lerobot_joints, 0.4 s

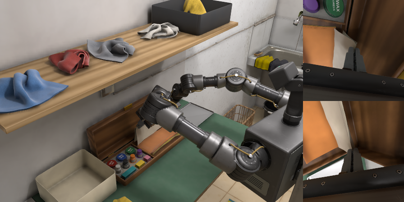R joints 106 -16 -122 45 -54 9 59, 739 61 143, 53 11 -84, 83 16 54, 3. L joints 114 25 -124 88 -58 -9 -107, 701 266 143, 53 11 -84, 82 16 54, 3. Torso joints 665. Base. Camera -331 991 1060, 67 -53 -52, -62 -79 0
{"right_j1.pos": 105.5, "right_j2.pos": -15.7, "right_j3.pos": -121.6, "right_j4.pos": 45.2, "right_j5.pos": -53.9, "right_j6.pos": 8.6, "right_j7.pos": 58.7, "right_grip.pos": 2, "left_j1.pos": 114.1, "left_j2.pos": 25.3, "left_j3.pos": -123.7, "left_j4.pos": 88.3, "left_j5.pos": -58.0, "left_j6.pos": -9.3, "left_j7.pos": -107.0, "left_grip.pos": 3, "t1.pos": 665.3, "forward.pos": 0.0, "left.pos": 0.0, "turn_left.pos": 0.0}

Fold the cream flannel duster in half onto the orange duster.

{"right_j1.pos": 104.3, "right_j2.pos": -15.6, "right_j3.pos": -121.7, "right_j4.pos": 45.4, "right_j5.pos": -53.0, "right_j6.pos": 7.0, "right_j7.pos": 58.9, "right_grip.pos": 2, "left_j1.pos": 112.7, "left_j2.pos": 25.2, "left_j3.pos": -124.0, "left_j4.pos": 87.9, "left_j5.pos": -57.2, "left_j6.pos": -10.3, "left_j7.pos": -107.2, "left_grip.pos": 5, "t1.pos": 665.4, "forward.pos": 0.0, "left.pos": 0.0, "turn_left.pos": 0.0}
